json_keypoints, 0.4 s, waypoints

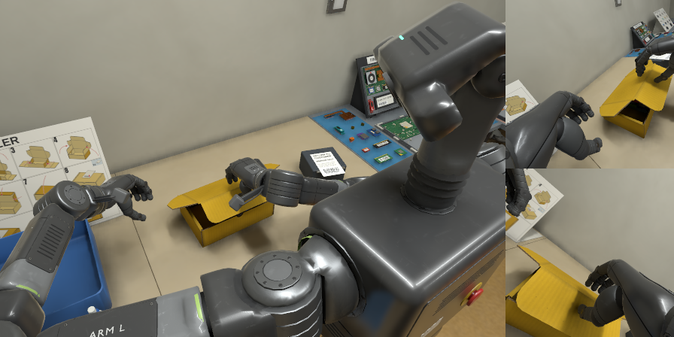R 433 45 941, 41 -1 -91, 91 -1 41, 34, tips 15 23 125, 21 71 125, 4 71 125, -12 72 122, -27 74 109. L 475 278 960, -2 -41 -91, -80 55 -23, 40, tips 15 -20 124, 21 -74 125, 4 -74 125, -12 -75 121, -27 -77 109. Base. Camera -134 380 1566, 63 -43 -65, -54 -84 2
{"right": {"points": [383.8, 45.5, 1050.0, 408.7, 44.9, 929.5, 457.6, 44.3, 951.6], "thumb": [15.2, 22.7, 124.6], "index": [21.0, 71.5, 124.9], "middle": [4.3, 71.4, 124.8], "ring": [-12.4, 72.3, 121.9], "little": [-27.0, 74.2, 108.9]}, "left": {"points": [477.8, 326.7, 1069.5, 451.6, 294.1, 953.1, 499.4, 261.0, 966.9], "thumb": [15.0, -19.6, 124.5], "index": [21.0, -74.3, 125.4], "middle": [4.3, -74.3, 124.9], "ring": [-12.2, -74.6, 121.2], "little": [-27.3, -76.5, 109.3]}, "base": [0.0, 0.0, 0.000]}

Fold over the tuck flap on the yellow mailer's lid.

{"right": {"points": [383.1, 46.6, 1044.4, 405.5, 46.0, 923.1, 457.4, 45.4, 946.0], "thumb": [15.2, 19.5, 125.1], "index": [21.0, 71.5, 125.9], "middle": [4.3, 71.3, 124.8], "ring": [-12.4, 72.3, 122.0], "little": [-27.1, 74.4, 108.9]}, "left": {"points": [472.4, 330.5, 1077.0, 453.4, 276.3, 967.5, 508.9, 259.5, 982.5], "thumb": [15.1, -19.3, 124.5], "index": [21.0, -74.7, 125.4], "middle": [4.3, -74.3, 124.8], "ring": [-12.2, -74.7, 121.2], "little": [-27.0, -76.6, 109.2]}, "base": [-0.1, 0.1, 0.000]}
